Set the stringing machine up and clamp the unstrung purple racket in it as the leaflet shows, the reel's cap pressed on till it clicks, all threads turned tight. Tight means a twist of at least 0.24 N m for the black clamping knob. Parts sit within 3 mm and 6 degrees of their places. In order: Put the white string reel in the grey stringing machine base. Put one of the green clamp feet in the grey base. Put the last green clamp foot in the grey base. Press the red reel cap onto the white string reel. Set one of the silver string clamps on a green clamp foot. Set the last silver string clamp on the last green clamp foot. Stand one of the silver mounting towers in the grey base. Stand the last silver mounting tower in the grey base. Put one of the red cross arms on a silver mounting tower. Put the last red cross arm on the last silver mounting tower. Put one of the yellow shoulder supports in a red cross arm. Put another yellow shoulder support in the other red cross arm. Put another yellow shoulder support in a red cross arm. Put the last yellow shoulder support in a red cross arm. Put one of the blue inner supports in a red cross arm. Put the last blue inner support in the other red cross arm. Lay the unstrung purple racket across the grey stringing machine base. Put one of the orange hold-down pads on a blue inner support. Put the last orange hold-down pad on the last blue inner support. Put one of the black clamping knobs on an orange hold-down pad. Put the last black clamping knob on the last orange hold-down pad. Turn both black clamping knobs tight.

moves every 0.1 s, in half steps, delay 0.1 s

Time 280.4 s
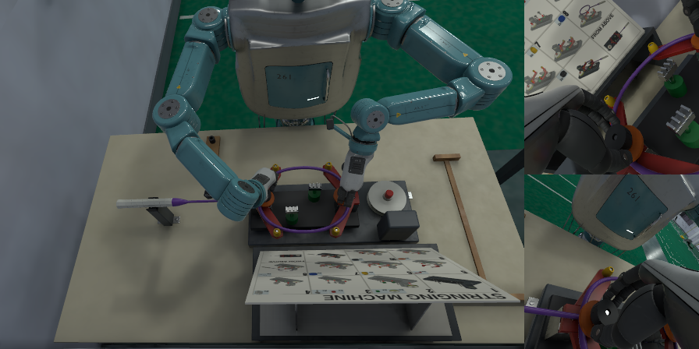C561 R486698340501600501542499591035t515521624i523571626m506571625e435653372 L539698340499600500515500599035t516478624i523428625m506429625e616651383

R497502499497524504500t500502500i500498500m500499500 L500502500499524498500t500498500i500501500m500501500
R498502501499572503500t501511497i500493498m499496498e430504519 L498502501499572498500t501487497i499504499m500504498
R498502501500596500500t502520494i499489497m499492497 L500502500500594500500t501479494i499509498m500508497
R498500501500598500500t503521494m499491497 L500500500500596500500t501478493i499510497m500510496e539488529
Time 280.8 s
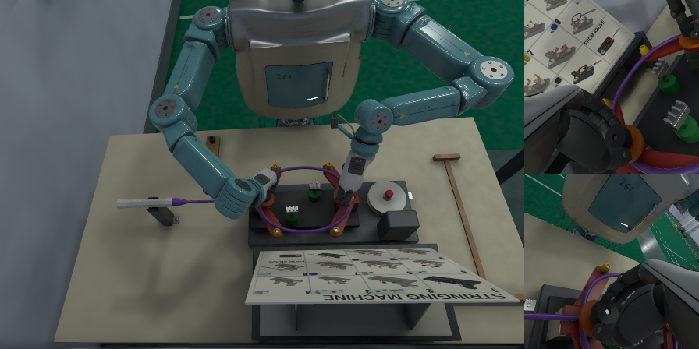C561 R485698340500600500564500577029t514524624i524569626m506569625e433653373 L539698340501600500541500591029t516475624i523431625m506431625e618651384

R500498500500594500500t504521494i498489497m500491497 L500498500501594502500t501479494i499511497m500510497
R500498500500592500500t504520495e421496542 L500498500501590502500t501481495
R500498500499592498500t504519495m500492498 L500498500500590500500i499510498
R498498501499596498500t503518495i499490497m500493498 L500498500498594501500t501482495i499509498m500509497
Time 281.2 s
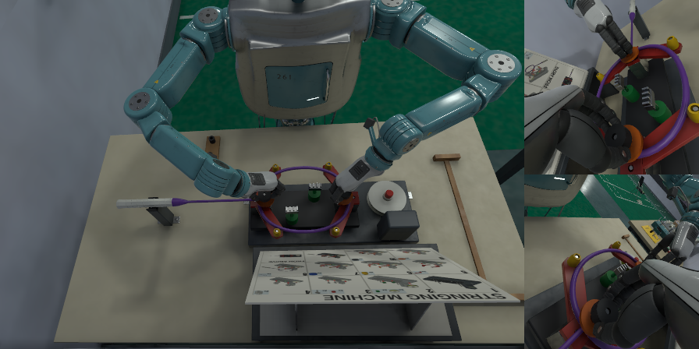C561 R485698339499600500598501520028t514525624i524568625m506568624e415654380 L539698339500600501588500547028t516474624i524431625m506431625e622650388

R498498501499598498500t503517496i499491498m500494498e447476537 L500500500500598500500t501484496i499508498m500508497
R500498500499596498500t503516496 L498500501500598500500t501485496
R501498502501592497500t503515496 L498498501500594500500t500486497m500507498
R501500502499592498500e493508508 L498498501500594500500t500487497i499507499e425498460
